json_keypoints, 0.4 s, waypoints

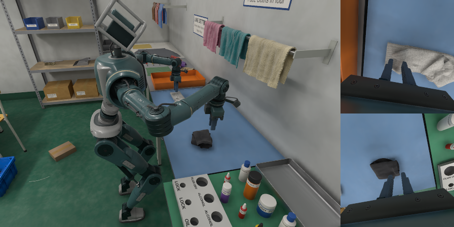R 415 -375 957, 2 10 -100, -18 -98 -10, 22. L 418 287 846, 0 -2 -100, 3 -100 2, 24. Base. Camera 56 -1054 1472, 20 83 -52, 97 -23 0
{"right": {"points": [413.0, -386.5, 1076.0, 419.0, -354.2, 958.7, 411.4, -395.6, 954.6]}, "left": {"points": [418.2, 288.5, 966.0, 418.5, 264.6, 846.3, 417.2, 308.7, 845.6]}, "base": [0.0, 0.0, 0.000]}

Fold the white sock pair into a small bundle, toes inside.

{"right": {"points": [414.0, -384.3, 1078.5, 419.5, -354.1, 960.6, 411.8, -395.5, 957.2]}, "left": {"points": [417.5, 289.2, 963.6, 418.0, 266.3, 843.8, 416.4, 310.4, 843.5]}, "base": [0.0, -0.2, 0.000]}
